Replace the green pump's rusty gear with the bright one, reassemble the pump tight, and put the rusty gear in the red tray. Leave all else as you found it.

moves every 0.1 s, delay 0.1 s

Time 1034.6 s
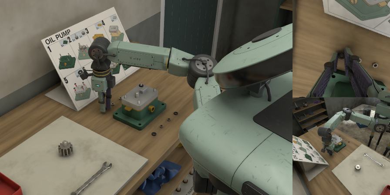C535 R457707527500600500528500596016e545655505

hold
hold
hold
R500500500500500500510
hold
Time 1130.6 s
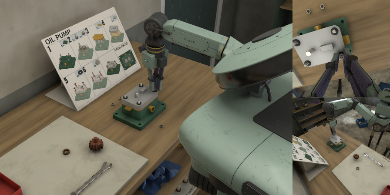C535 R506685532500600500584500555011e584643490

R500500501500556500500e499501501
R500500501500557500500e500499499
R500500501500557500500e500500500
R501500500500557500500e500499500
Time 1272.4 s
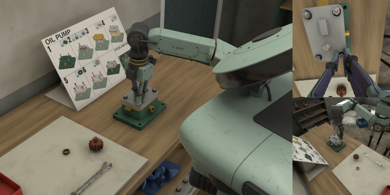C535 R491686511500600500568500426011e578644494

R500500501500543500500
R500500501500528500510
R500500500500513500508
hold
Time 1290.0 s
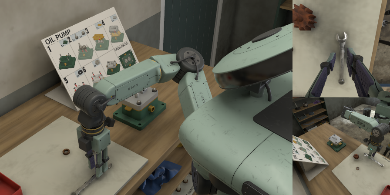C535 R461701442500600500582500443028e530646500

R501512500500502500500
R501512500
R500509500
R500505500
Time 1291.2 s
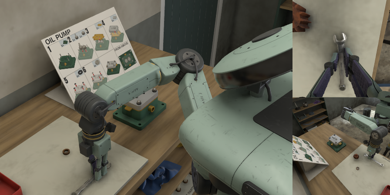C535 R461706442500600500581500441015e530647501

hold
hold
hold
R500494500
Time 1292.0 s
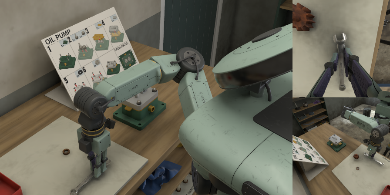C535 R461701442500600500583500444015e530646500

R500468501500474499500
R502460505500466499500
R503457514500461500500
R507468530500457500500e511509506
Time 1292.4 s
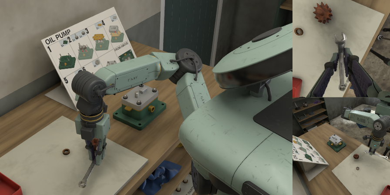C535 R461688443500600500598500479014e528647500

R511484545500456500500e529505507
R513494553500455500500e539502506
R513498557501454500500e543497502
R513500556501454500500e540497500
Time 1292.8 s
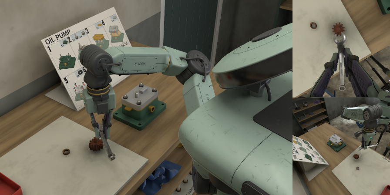C535 R465678460500600499591501542015e538650503

R513500556501454500500e535499499
R513501555501455500500e530500498
R513501555501455500500e526499497
R513500555501454500500e522499497
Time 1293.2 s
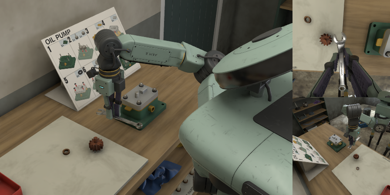C535 R471678483500600499545501589014e553649503

R513500554501455500500e517501498
R513500555501455500500e513500498
R513500555501455500500e509501499
R513500555501454500500e506498498
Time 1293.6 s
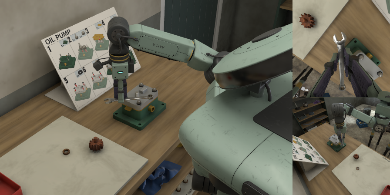C535 R477678507500600500480500598014e561650502

R513501556501454500500e501500500
R513500556501455500500e498498499
R513501555501455500500e493501502
R512500552501457500500e489505504
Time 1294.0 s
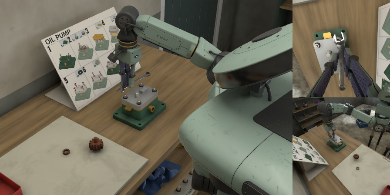C535 R482678530500600499423501564014e562650502

R511500549501459500500
R508503541502466500500
R507506533502472500500e490496500
R504509521502479500500e495495499
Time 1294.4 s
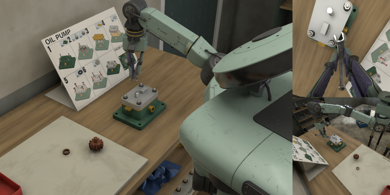C535 R487679550500600499401500512014e556652504

R502510512501485500500
R500511505501492500500
R500510502
R500508500
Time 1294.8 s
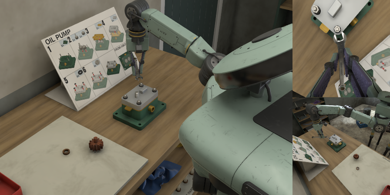C535 R489683557500600500401500488014e555652504

R500507500
hold
hold
hold
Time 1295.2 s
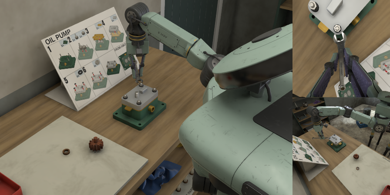C535 R489686557500600500401500488014e556654504

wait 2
R500500498500501500500
R501500497500502500500
R501500496
R501500496
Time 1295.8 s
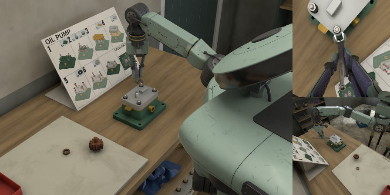C535 R489686556500600500401500490014e557654504

R501500496
R502500496
hold
hold
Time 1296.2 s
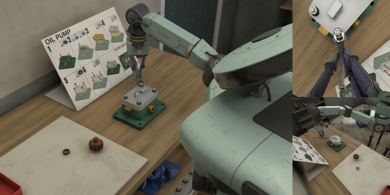C535 R490686555500600500401500490014e558654504

hold
R500500498
R501500495
R502499494
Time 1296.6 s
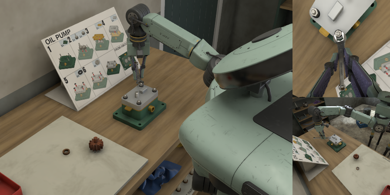C535 R490686554500600500401500490014e559654504

R502499495500502500500
R504499497500508500500
R506500499500516500500
R508500500499520500500
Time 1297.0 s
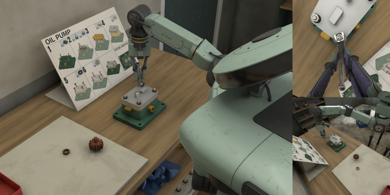C535 R491686552500600501400500497014e561653503

R508500499499522500500
R508500498500522500500
R509500498500522500500
R508500497499522500500
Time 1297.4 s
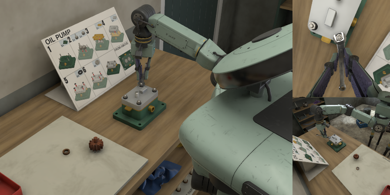C535 R495686552500600501403499525015e565653502

R508500496499523500500
R508500496499523500500
R508500495499523499500
R508500494499523499500
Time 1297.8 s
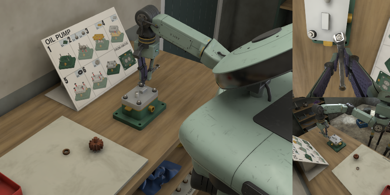C535 R498686551499600501414499552015e568652501

R508500494499523500500
R507500493499523500500
R507500492499524500500
R506500492499523499500
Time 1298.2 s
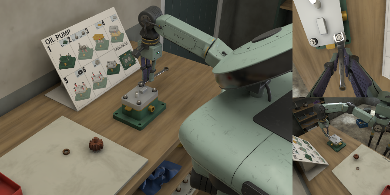C535 R501686549499600501433499574015e572650499

R505500492499521499500
R503500494499515499500
hold
hold
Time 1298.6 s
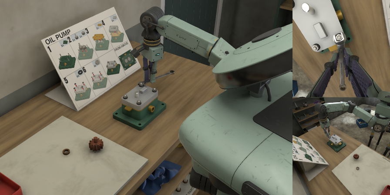C535 R502686548500600501449499586015e574649497

R499500499499498500500
R498500501499493500500
R497500501499493500500
R499499501
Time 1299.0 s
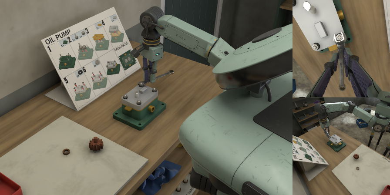C535 R502686548500600500444500583015e574649498

R502499503
R505500507
R507500509
R506499509
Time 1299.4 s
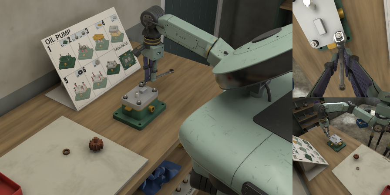C535 R503686550500600500442500582015e573650498

R503493505
R502488502
R504488498501499500500
R509492494
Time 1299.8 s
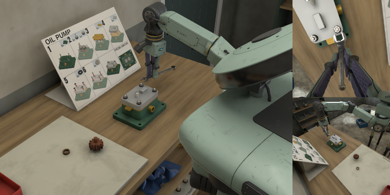C535 R505683552500600500442500582015e573649498

R515495490500498500500
R518497488499498500500
R519499487499498500500
R519501488499498499500
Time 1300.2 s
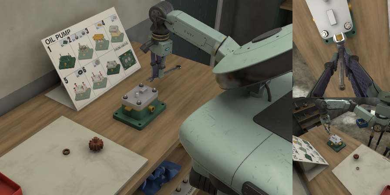C535 R511681547499600500440499580015e578648495

R515503490500498499500
R510505493500498500500
R505507497
R502508499
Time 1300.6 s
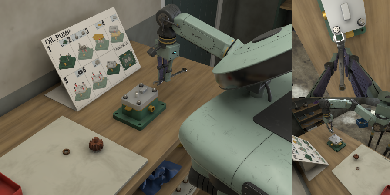C535 R517682544500600501438499578015e586649492

R500508500
R499507500
R500504500
hold
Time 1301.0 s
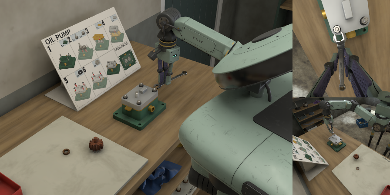C535 R517686544500600500438500578015e587650492

R500500500
hold
hold
R500500499500501500500
R499500498500502500500
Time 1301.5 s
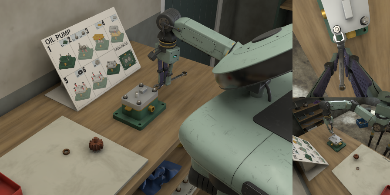C535 R517686544500600500438500578015e587651492

R498499497
R498499497
R498500497
R498500496
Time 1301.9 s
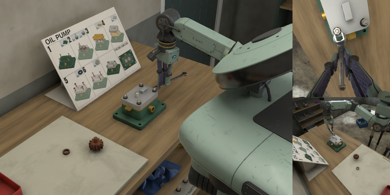C535 R516686543500600500439500579015e587650492

hold
R499500499
hold
hold
R498500498500501500500
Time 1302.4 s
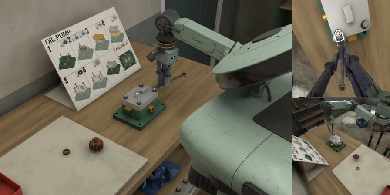C535 R516686542500600500439500579015e587650492

R497500496
R496499496
R497499496500501500500
R500500495500508500500
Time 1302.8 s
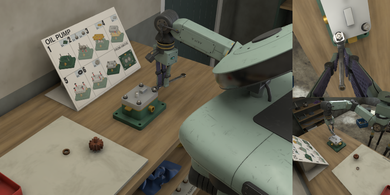C535 R515686540500600500440500580015e587650492

R503500494500516500500
R504500493500521500500
R504500492500522500500
R503500492499521500500
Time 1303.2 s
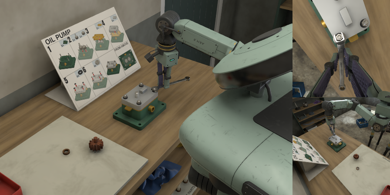C535 R516686538500600501458499591015e589648490

R502500492499521500500
R502500491499522500500
R501500491499522500500e504502499
R500500491499523500500e504504500
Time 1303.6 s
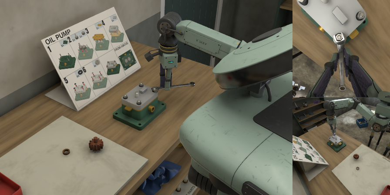C535 R517686535500600501486499599015e591646487

R500500491499522500500
R499500491499523500500
R498500491499523500500e502500498
R497500490500524500500e502506502
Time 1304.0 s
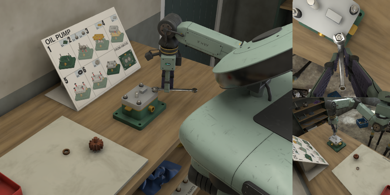C535 R518686531500600500514499599015e593646486

R497500491500523500500e502503500
R496500491499523501500
R496500492499522501500e500498499
R496500494499515500500e500501501
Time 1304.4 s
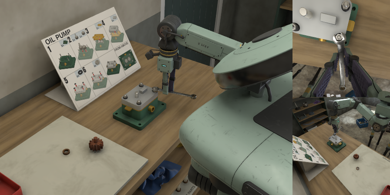C535 R517686528500600501542499591015e594647486

Re499502502
R498500498499505501500
hold
hold
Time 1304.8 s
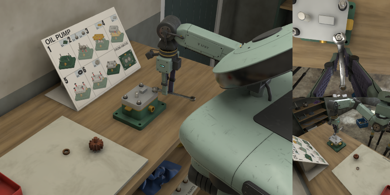C535 R517686527500600501548499588015e594647486

R499500501499497500500
R500500503499492500500
R500500503500493501500
hold
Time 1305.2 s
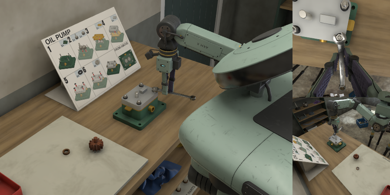C535 R517686528501600500542500591015e594648487

R504499500500499500500
R508499500
R511500499
R511499499
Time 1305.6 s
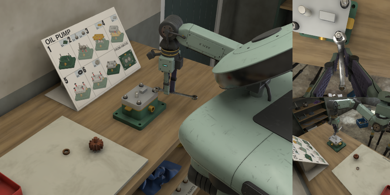C535 R519686528500600500540500592014e595649486

R507493500
R502488500
R498487496500503500500
R495489492500506500500
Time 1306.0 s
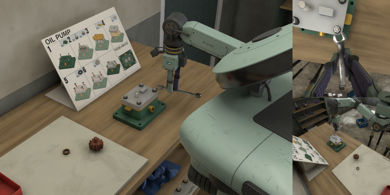C535 R521683527500600500541500591014e597648485

R490492485500509500500e497496500
R485495478500511500500e496499503
R481498472500515500500e495498503
R478499467500518500500e493498504
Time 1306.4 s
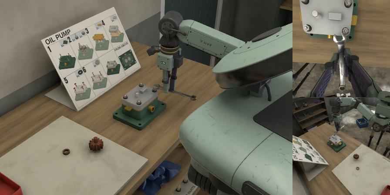C535 R517680520500600500554500584014e595646485

R476500464499519500500e490499506
R477500465499518500500e490496505
R481501470499515500500e491493502
R485503476500512500500e492497504
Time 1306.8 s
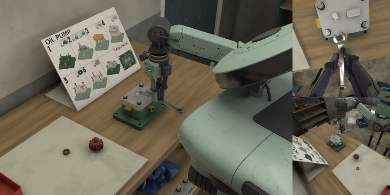C535 R507680506500600500574500567014e592645486

R489506484499509500500e494505507
R493508491499507500500e496508507
R497509496e499508505
R499508499
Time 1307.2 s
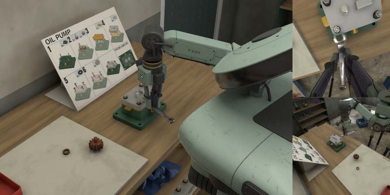C535 R503683500500600500582500557014e589645489

R500507500
R500507500
R500505500
hold
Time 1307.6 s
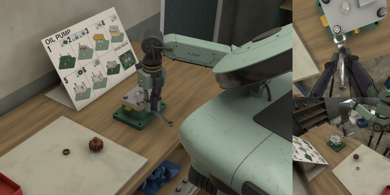C535 R503686499500600500582500557014e589647489

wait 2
R500499500
R499499501
R498499502
R497499502
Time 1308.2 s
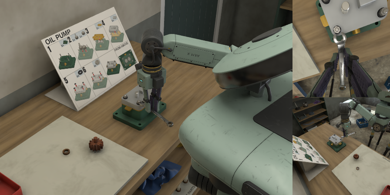C535 R502686500500600500582500557014e589647490

R497500502
R497500503
hold
hold
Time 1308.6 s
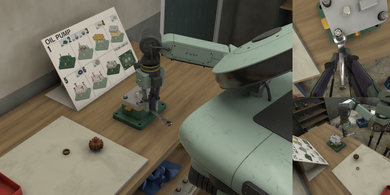C535 R501686501500600500582500558014e588647490

hold
R498499501
R497499503
R496500504
R495500503501502500500
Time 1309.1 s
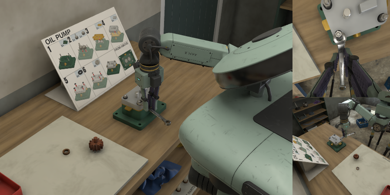C535 R500685501500600500582500558014e587647491

R495500500501509500500
R494500497500516500500
R494500496500519500500
R493500496500521500500
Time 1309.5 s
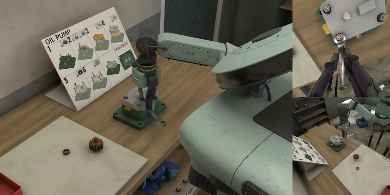C535 R498686501500600500588499548015e585644490

R492500497500523500500e494500503
R492500497500523501500e493505506
R492500498500522501500e494498502
R492500499500522501500e493498503
